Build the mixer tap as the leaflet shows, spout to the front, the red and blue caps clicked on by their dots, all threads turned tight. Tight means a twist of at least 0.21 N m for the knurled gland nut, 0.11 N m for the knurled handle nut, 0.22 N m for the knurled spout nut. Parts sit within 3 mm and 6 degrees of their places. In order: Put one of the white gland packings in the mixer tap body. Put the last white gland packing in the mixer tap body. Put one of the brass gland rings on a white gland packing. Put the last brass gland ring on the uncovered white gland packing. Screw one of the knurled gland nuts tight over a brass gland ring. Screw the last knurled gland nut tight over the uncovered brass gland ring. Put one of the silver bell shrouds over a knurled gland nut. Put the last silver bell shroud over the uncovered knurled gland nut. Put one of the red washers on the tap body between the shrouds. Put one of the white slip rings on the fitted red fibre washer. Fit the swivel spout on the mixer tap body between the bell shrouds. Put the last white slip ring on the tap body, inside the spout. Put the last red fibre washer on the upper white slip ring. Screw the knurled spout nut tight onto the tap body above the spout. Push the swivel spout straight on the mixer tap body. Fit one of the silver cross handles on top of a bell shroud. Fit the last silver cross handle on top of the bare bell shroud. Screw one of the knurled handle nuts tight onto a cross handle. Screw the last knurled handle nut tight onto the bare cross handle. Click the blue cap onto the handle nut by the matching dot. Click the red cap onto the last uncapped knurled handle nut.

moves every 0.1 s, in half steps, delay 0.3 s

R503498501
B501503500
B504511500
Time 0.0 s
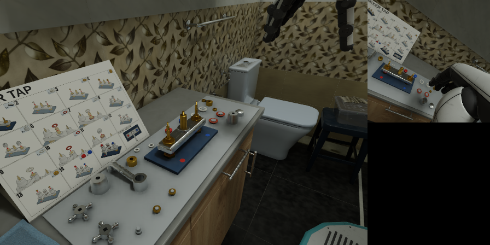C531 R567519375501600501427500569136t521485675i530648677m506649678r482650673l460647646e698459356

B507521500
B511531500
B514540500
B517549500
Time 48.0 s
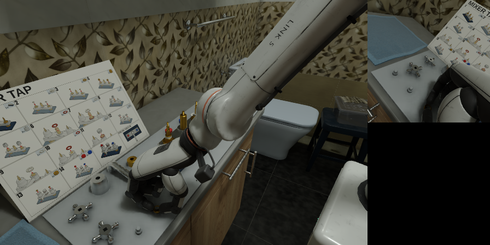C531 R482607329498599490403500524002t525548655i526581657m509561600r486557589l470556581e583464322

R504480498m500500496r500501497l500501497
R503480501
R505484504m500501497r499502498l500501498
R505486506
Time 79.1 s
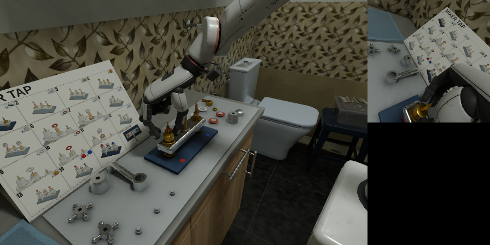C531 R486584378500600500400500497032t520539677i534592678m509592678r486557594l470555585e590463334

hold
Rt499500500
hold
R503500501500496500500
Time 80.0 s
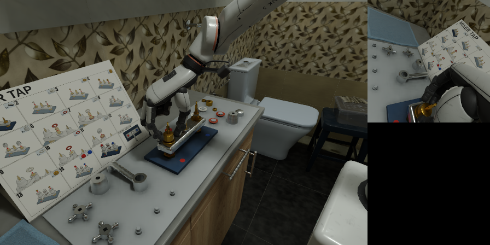C531 R486584377500600500404500471030t521541677i534592678m509592678r486557594l470555585e586465338

hold
hold
hold
Rt500503500i500498500m500496499
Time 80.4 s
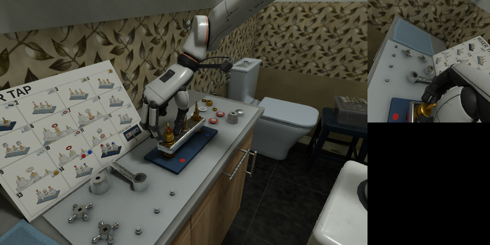C531 R486583377499600501414500448031t521540677i534592678m509592678r486557594l470555585e583467342

Rt500505500i500496500m500494499
Rt500505500m500495500
Rt500499499i500496500m500496500
Rt500499499i500496500m500501500
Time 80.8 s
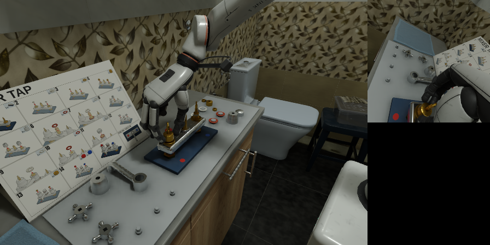C531 R486583377500600501414500448026t521542677i534590678m509589678r486557594l470555585e582467342

Ri500496500
Rt501506499i500499499m500497499l500500499
Rt502520495i499493497m500490496r500500497l501501497
R502500499500502500500t502522494i498492497m500489496r500500496l501501496
R502498499498520501500t502518495m500492497r500500496l501501496
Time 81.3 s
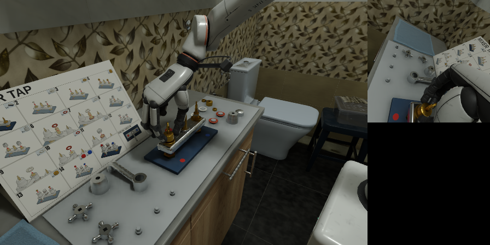C531 R486583377500600500414500448025t521541676i534586678m509588678r486557594l470555585e582467342

R501498497498540501500t502521494i498491498m499491497r500500496l501501496
R501498497500548500500t502524493i498489497m499489496r500500496l501501497
R501498497500550500500t503528491i498488496m499488495r500501496l500501497
R502498499501548502500t503532489i498486495m500486494r499501496l500500497
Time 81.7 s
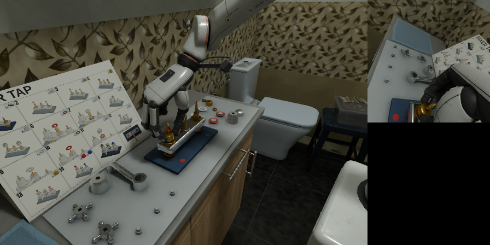C531 R486584377500600500409500458021t522544676i533586677m509585677r486557589l470557580e585466339

R502498499501548502500t504535487i498485494m500485493r499501496l500501497
R502500499502548499500r499501496l500501497
R502500499502544499500r500501497l500501497
R501500497503538501500r500502498
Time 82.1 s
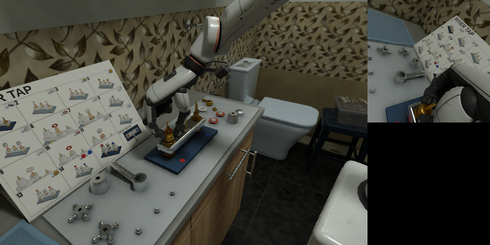C531 R486584377500600499400500494019t521544676i534585677m509585677r486558584l470558576e591463333

R501500497503530501500
R502500499500526500500r499502499
R502500499500526500500
R502500499502524499500
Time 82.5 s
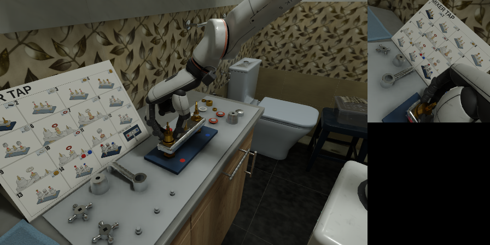C531 R487584377500600500403500525019t521544676i534585677m509585677r486559580l469559573e594461329

R502500499502522499500
R500500500500522500500
R500500500500522500500
R503500501500524500500
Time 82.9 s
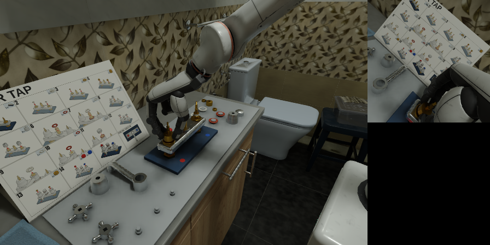C531 R487584377500600500409500542019t520545676i534585677m509585677r485561580l469559573e595461327

R503500501500526500500
R501500502502526499500t508534487m499483492r500501499
R501500502502530499500
R501500502500536500500
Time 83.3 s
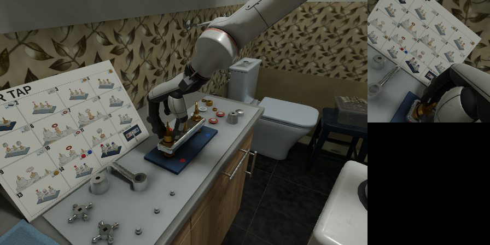C531 R486584377499600499418500557019t519545676i534585677m509585677r485561580l469559573e594461326

R501500502500544500500
R501498502502550499500
R502498504502550499500
R504500503500550500500t511534487
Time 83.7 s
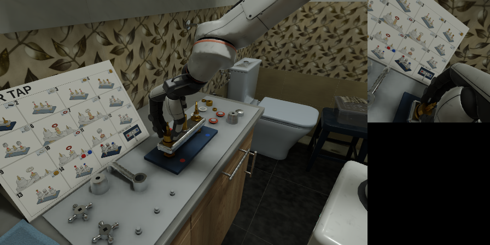C531 R486584377499600499431500573019t519545676i534584677m509585677r486561580l469559573e593461325

R504500503499550498500
R504500503499550498500
R504500503499552498500t514534487
R505500502499552498500
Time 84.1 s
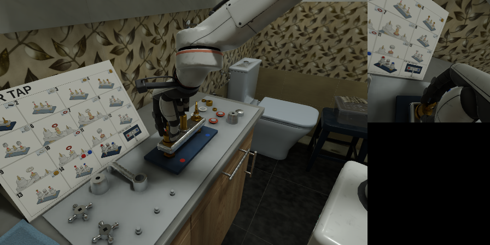C531 R486584377499600500466499594018t516545675i535584677m509585677r486561580l469559573e586463324

R505500502499548498500t516535487
R505500502499532498500
Rt518534487
hold
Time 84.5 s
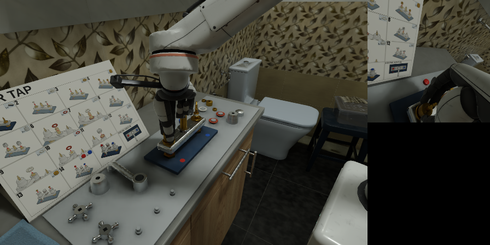C531 R486584377499600501503499600018t515545675i535583676m509586677r486561580l469559573e577466325

Rt520534487
Rt516528490i497489496m499486493
Rt506511498i498496499m499494498
R504498503t500499500i500501500m500501500
Rt500499500
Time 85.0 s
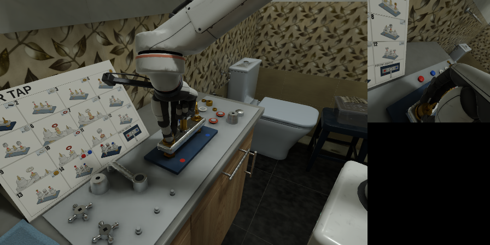C531 R486584377499600501511499599017t515546675i535583677m509585677r486561580l469559573e576466325

R504498500t501499500i500502500m501502500
Rt501499500i500502500m500503500
R502496499t502496500i500505500m500506500r500499501l500499501
R503488501t505490500i499513500m500511500r500496504l500499502
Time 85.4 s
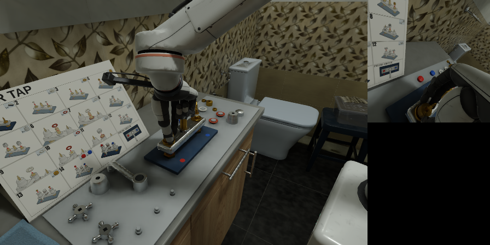C531 R487583377499600500512500599023t513543676i535586677m509587677r486561580l469559573e576467325

R504476500t506489501i499513501m500512501r501496506l501497508
R509460504500488500500t505493501r500498509l501497506
R516446510500470500500i499504501r500500506l502497505
R531440529500464500500r500499504l501499503
R540440551500464500500t501500500m500501500r500500503
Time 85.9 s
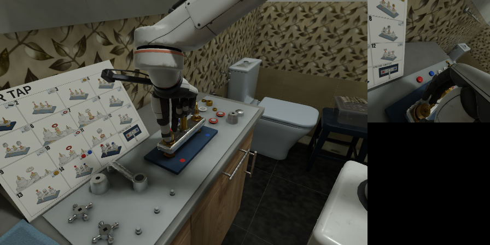C531 R487581377499600500512500599043t518534676i535598677m509598678r486557584l469557576e577466325

R545452574500464500500r500500503l500500502
R547468591500464500500l500500502
R548482601501462502500r500500502l500501502
R545494601501464502500
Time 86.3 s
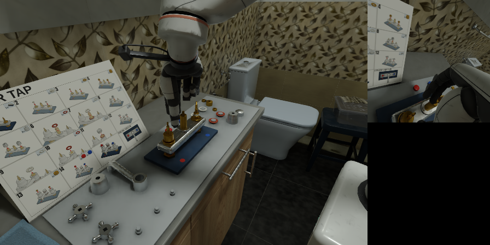C531 R493568385500600500484500599049t521531677i534601678m509601678r486557591l470555582e595460324

R540502594503468501500
R534508588503472501500
R531510581503474501500
R529512573502476504500
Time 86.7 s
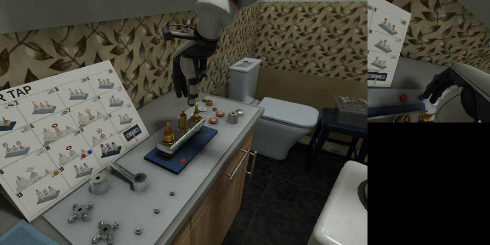C531 R502565407500600499457501590049t521531677i533601678m509602678r486557593l469555584e600460327

R527516565502478504500
R526516563503478501500
R524518564503478501500
R524520564501478502500
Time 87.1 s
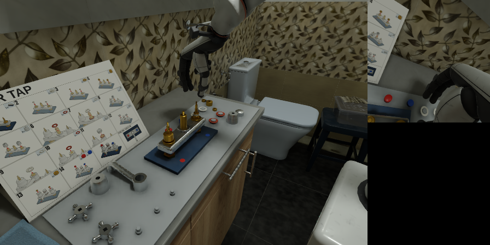C531 R508568424500600499439501579049t521531677i533601678m509602678r486557594l469555584e598461333

R523524562501478502500
R526528568501476502500
R529534573501472502500
R530540577501470502500
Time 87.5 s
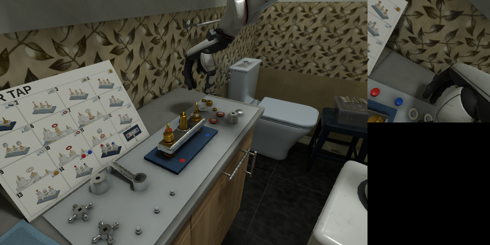C531 R513572438500600500426500568049t521531677i534601678m509602678r486557594l469555584e595464344

R533550582501466502500
R533558577501464502500
R531560565501464502500
R525554548501466502500
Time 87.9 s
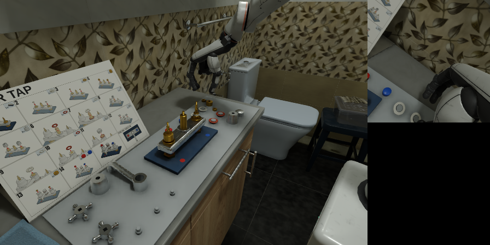C531 R519580454500600500413500550049t521531677i534601678m509602678r486557594l469555584e592473361

R519546533501464502500
R513534520501468502500
R508520512502476499500
R504510503500484500500
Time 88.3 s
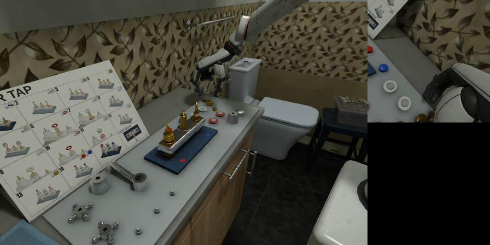C531 R525593468500600500403500523049t521531677i533601678m509602678r486557594l469555584e591486378

hold
hold
hold
hold
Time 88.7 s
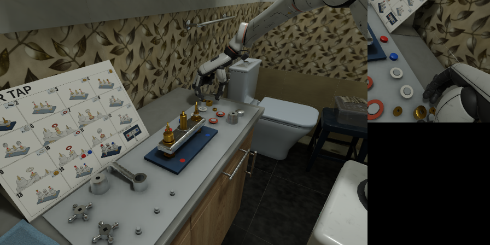C531 R526597470500600500400500507049t521531677i534601678m509602678r486557594l469555584e591491383

R501506497t500502500i500497500m500497500
R500514496t500505500i500495500m500494500
R498518496i500494500
R499516498t500504500i500494500m500494500
R501514497t500504500i500494500m500494500
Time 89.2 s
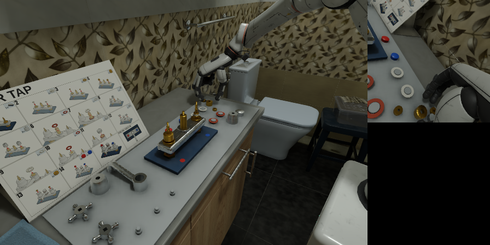C531 R526598470500600500400500507047t521532677i533600678m509600678r486557594l469555584e590492383

R501510497t500504500i500494500m500494500
Rt500504500i500494500m500494500
Rt500504500i500494500m500494500
Rt500505500i500494500m500494500
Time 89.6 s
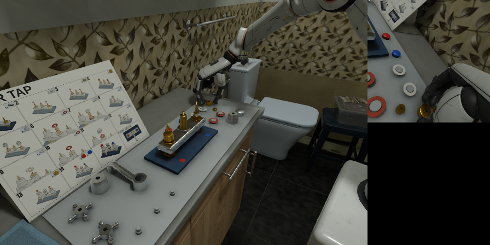C531 R526602470500600500400500507033t521538677i534592678m509592678r486557594l469555584e590493384

Rt500499500i500494500m500494500
Rt500506499i500497499m500497499
Rt501518495i498493497m499493496r500501497l501501497
Rt503531490i498489495m499489493r500500496l501501496
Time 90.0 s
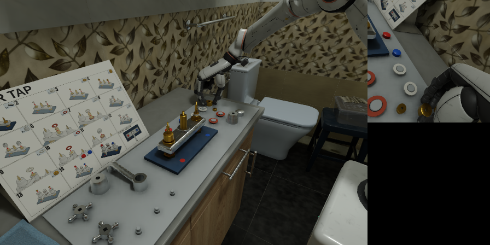C531 R526602470500600500400500507024t521541677i534586679m509586679r486557594l469555584e590493384

Rt503532489i497486495m499486493r500500496
R502496499i497484495m499485494r500500496l501501496
R502490499r500500496
R500484496i497484494r500501496l501501497
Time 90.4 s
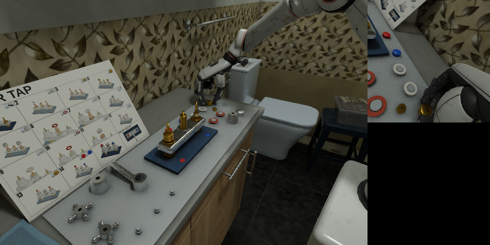C531 R526603470500600500400500507020t522543676i534585678m509585677r486557590l470556581e590493384

R497476481502498499500r500501496l500501497
R492470463
R486460447500498500500t502530490i498484494r499501496l500501497
R482454435498496501500
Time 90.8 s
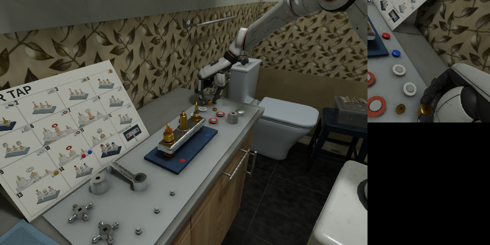C531 R526601470499600500400499507019t522544676i533585678m508584678r486557586l470557577e590492384

R480452427t501530490r499501497l500501497
R478450423500496500500
R474450419r500502499
R473450422497498499500
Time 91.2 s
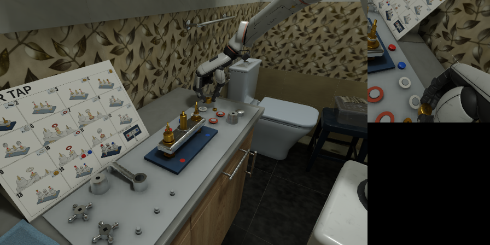C531 R523592458499600501400499505019t522543676i534584678m508584678r486558581l470559574e591481372

R473450422497496499500r500502499
R475450421
R475452421497496499500
R476454422
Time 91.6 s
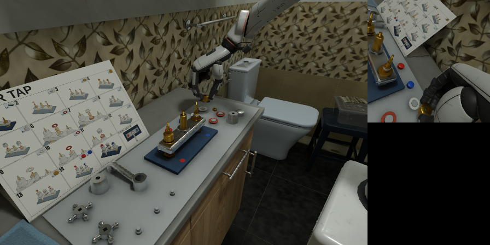C531 R517582441499600501400499503019t522544676i534584678m508584678r486560580l469559572e592471359

R478458426
R479462428498496501500
R484472438
R489482452
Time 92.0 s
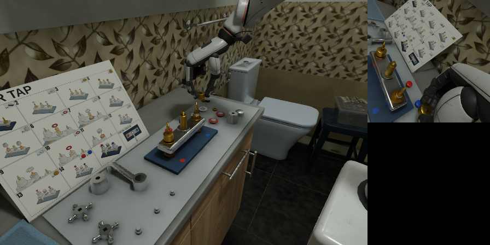C531 R512573426500600501400500501019t522544676i534584678m508584678r486561579l469559572e594466349

R493492470497498499500
R498498483
R501500493498498501500
hold
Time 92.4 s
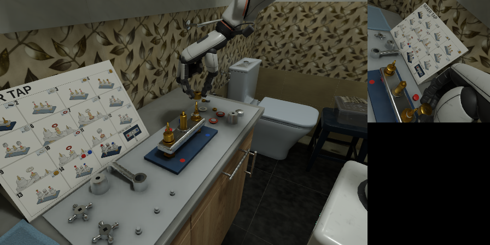C531 R508567411500600501400500499019t522544676i534584678m508584678r486561579l469559572e597462339

hold
hold
R502502499
R504506498
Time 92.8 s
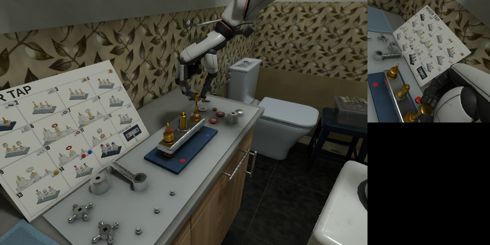C531 R508567410500600500400500498019t522544676i534584678m508584678r486561579l469559572e597462339

R504512498
R502518499
R502522499
R501522497
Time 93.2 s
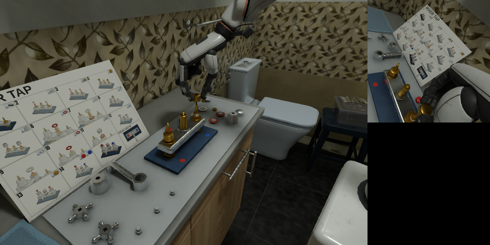C531 R508568410500600500400500498019t522544676i534584678m508584678r486561579l469559572e597462339

R501522497
R502520499
R501512502
hold
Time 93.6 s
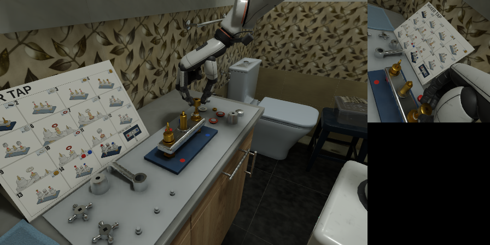C531 R508573410500600500400500498019t522544676i534584678m508584678r486561579l469559572e596463341

R501500497
hold
R503500496
R505500497
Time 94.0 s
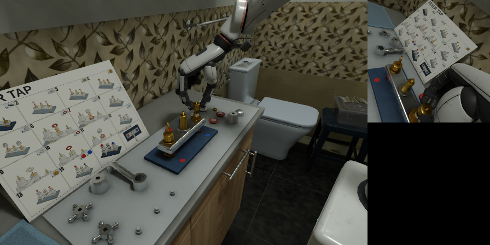C531 R508576410500600500400500498019t522544676i534584678m508584678r486561579l469559572e595464342

R504502500
R504502503
R501510502
R499516498
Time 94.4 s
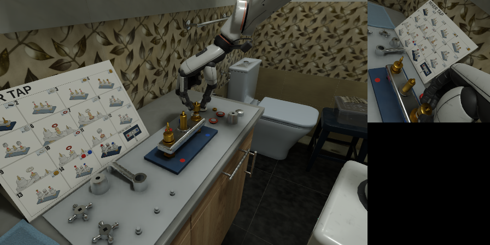C531 R508576410500600500400500498019t521544676i534584678m508584678r486561579l469559572e595463342

R501520497
R502518499
R502514499
R502510499
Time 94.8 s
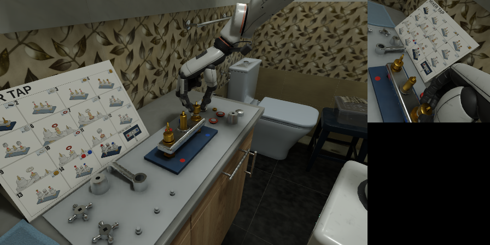C531 R508579410500600500400500498019t521543676i534584678m508584678r486561579l469559572e594464343

R502504499
hold
hold
Rt500515496i498492497m500493497
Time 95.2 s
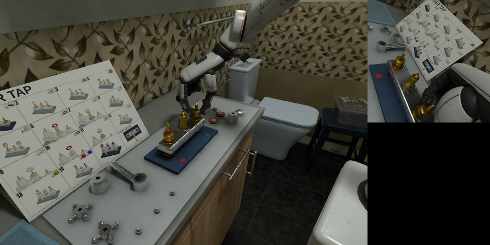C531 R508582410500600500400500498019t521543676i534583678m508584678r486561579l469559572e593465344

R500498500t500500501i500499500m500499500
Rt500499500i500501500m500501500
Rt500499500i500502500m500502500
Rt500499499i500502500m500502500
R504498500t500499499i500503500m500503500
R515498512t500497500i500507500m500507500r500500504l500498505
